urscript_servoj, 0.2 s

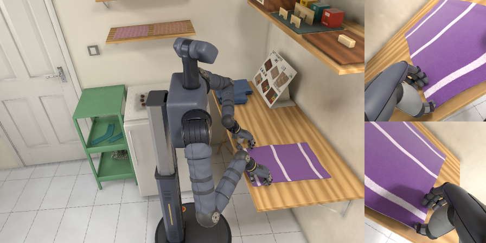R joints 5 33 -49 129 -2 -80 48, 370 -99 23, 0 0 -100, 98 18 0, 40, tips 15 19 124, 21 74 125, 4 74 126, -12 75 122, -27 77 109. L joints 47 48 -102 135 1 -90 103, 333 146 23, 0 0 -100, -99 -10 0, 41, tips 15 -19 124, 21 -74 126, 4 -75 126, -12 -74 122, -27 -77 109. Torso joints 829. Base. Camera 110 -1043 1103, -9 80 -59, 100 6 -7
servoj([0.0828, 0.5697, -0.8502, 2.2549, -0.0363, -1.3926, 0.8351]) # right
rq_move(149) # right
set_thumb([0.015, 0.019, 0.124]) # right
set_index([0.021, 0.074, 0.125]) # right
set_middle([0.004, 0.074, 0.126]) # right
set_ring([-0.012, 0.075, 0.122]) # right
set_little([-0.027, 0.077, 0.109]) # right
servoj([0.8201, 0.8322, -1.7870, 2.3616, 0.0219, -1.5744, 1.7965]) # left
rq_move(147) # left
set_thumb([0.015, -0.019, 0.124]) # left
set_index([0.021, -0.074, 0.126]) # left
set_middle([0.004, -0.075, 0.126]) # left
set_ring([-0.012, -0.074, 0.122]) # left
set_little([-0.027, -0.077, 0.109]) # left
set_torso([0.829])
set_base([0.000, 0.000, 0.0000])

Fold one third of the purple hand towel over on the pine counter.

servoj([0.0768, 0.5708, -0.8520, 2.2452, -0.0427, -1.3779, 0.8379]) # right
servoj([0.8139, 0.8285, -1.7880, 2.3496, 0.0148, -1.5657, 1.7981]) # left
set_middle([0.004, -0.074, 0.125]) # left
set_ring([-0.012, -0.075, 0.122]) # left
set_base([0.000, 0.000, 0.0003])
